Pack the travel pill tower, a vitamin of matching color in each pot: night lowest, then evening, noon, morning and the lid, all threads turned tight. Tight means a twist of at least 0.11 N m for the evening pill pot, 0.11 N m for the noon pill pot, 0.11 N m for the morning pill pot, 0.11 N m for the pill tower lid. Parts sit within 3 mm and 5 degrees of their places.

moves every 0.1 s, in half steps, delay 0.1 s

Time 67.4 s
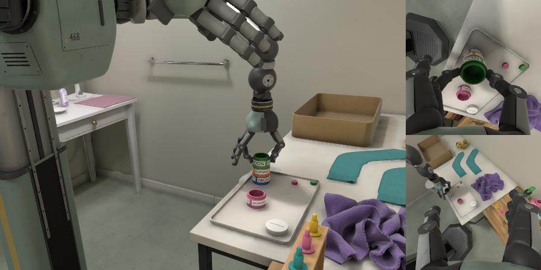C519 R511506382563566541548509413126t500425645i523574647m500574647r477574647e412483308 L538598477500600500596500472044t500531644i523420644m500470646r477422645e515487536

L497516503501614497500e506480483
L497518503501614497500e506484481
Re504502500 L498520505501612497500e502504493
L498520505502612499500e502510495
L500520504500610500500e502514499
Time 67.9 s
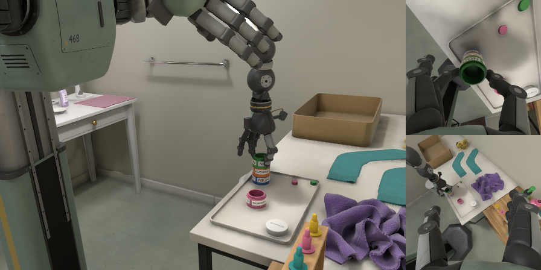C519 R511506382563566541548509413126t500425645i523574647m500574647r477574647e413483309 L538598477500600500524500403044t500531644i523422645m500469645r477422645e516483534

L500520504500612500500e502510499
L498520507500612500500e501514502
L498520507500602500500e500510496
Re500498500 L496520508502580499500e504502492
L496520506500556500500
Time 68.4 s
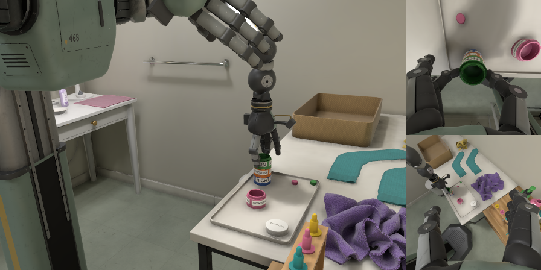C519 R511507382563566541548509413126t500425645i523574647m500574647r477574647e413484309 L538598477500600500433500426044t500531644i523422645m500469645r477422645e516483534

L496520506501532502500
L494518507501518502500
L494518507501512502500
hold
hold
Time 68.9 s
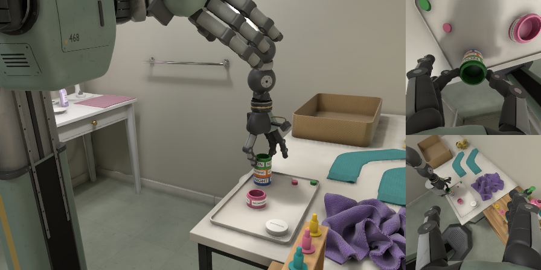C519 R511506382563566541548509413126t500425645i523574647m500574647r477574647e413483308 L538598477501600500418501443044t500531644i523422645m500470645r477422645e516482533

L495508504t500481495m500530491
L497500503t500494499m500511499
L496498501t500501500m500501500
Lm500499500
L496500501
